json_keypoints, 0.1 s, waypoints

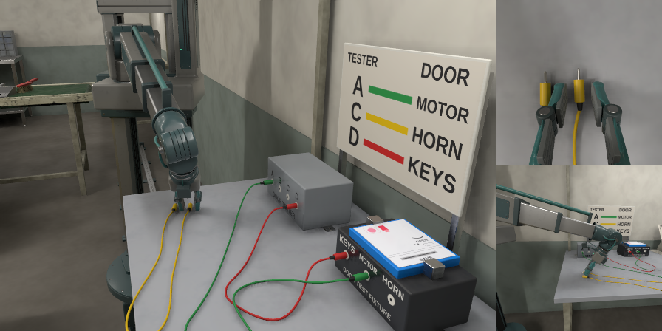R 564 268 19, -50 -3 -87, -7 100 0, 28. Base. Camera 1537 462 487, -94 -4 -35, -4 100 0
{"arm": {"points": [624.3, 272.5, 123.1, 566.1, 244.4, 19.1, 562.7, 292.4, 19.1]}, "base": [0.0, 0.0, 0.000]}

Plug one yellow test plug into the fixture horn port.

{"arm": {"points": [624.4, 273.1, 122.7, 565.3, 258.3, 18.8, 563.8, 278.3, 18.7]}, "base": [0.0, 0.0, -0.001]}
